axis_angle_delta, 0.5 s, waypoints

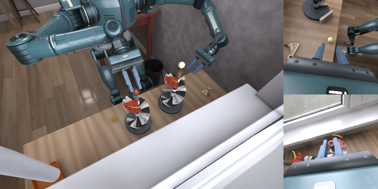R 563 -170 282, 84 -12 -53, -14 -99 0, 20. L 480 248 67, -4 -71 -71, -100 6 0, 37. Base. Camera 833 -307 677, -49 29 -82, 53 85 -1

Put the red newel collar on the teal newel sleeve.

right position: 0.0 0.1 -2.0; gripper: 0.0
left position: 0.0 0.0 0.0; rotation: 0.26 -0.19 0.95 0.1
base: 0.0 0.0 0.0
